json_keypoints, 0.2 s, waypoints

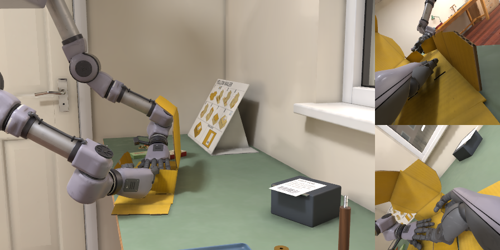R 340 -80 874, 9 99 -6, 98 -10 -20, 28, tips 17 16 125, 23 74 126, 5 44 73, -11 40 64, -27 37 58. L 367 134 764, -1 -23 -97, 10 97 -23, 30, tips 56 -104 74, 30 -143 97, 5 -155 100, -20 -145 98, -44 -121 87. Base. Camera 367 -1242 1180, 8 98 -16, 100 -9 -1
{"right": {"points": [328.7, -198.9, 881.5, 316.5, -77.2, 878.5, 363.2, -82.1, 869.1], "thumb": [16.8, 15.8, 124.9], "index": [22.9, 73.6, 125.5], "middle": [5.0, 43.7, 72.6], "ring": [-11.3, 39.9, 64.4], "little": [-27.0, 37.4, 58.3]}, "left": {"points": [368.2, 161.7, 880.5, 369.9, 157.7, 758.0, 364.7, 109.5, 769.7], "thumb": [55.8, -104.0, 74.3], "index": [30.3, -143.3, 96.9], "middle": [5.0, -154.5, 100.5], "ring": [-20.1, -144.8, 97.6], "little": [-44.0, -121.0, 87.0]}, "base": [0.0, 0.0, 0.000]}

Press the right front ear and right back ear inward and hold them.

{"right": {"points": [330.7, -197.8, 878.8, 315.7, -75.8, 876.3, 368.0, -81.4, 865.2], "thumb": [14.8, 11.8, 123.9], "index": [23.9, 81.6, 125.5], "middle": [5.0, 43.8, 74.4], "ring": [-11.4, 40.0, 66.5], "little": [-27.1, 37.5, 60.0]}, "left": {"points": [366.3, 160.0, 869.0, 366.3, 160.8, 747.7, 363.3, 126.4, 752.5], "index": [28.3, -131.1, 108.7], "middle": [5.0, -125.0, 124.1], "ring": [-19.1, -140.7, 101.7], "little": [-44.2, -122.9, 83.8]}, "base": [0.2, 0.0, 0.000]}
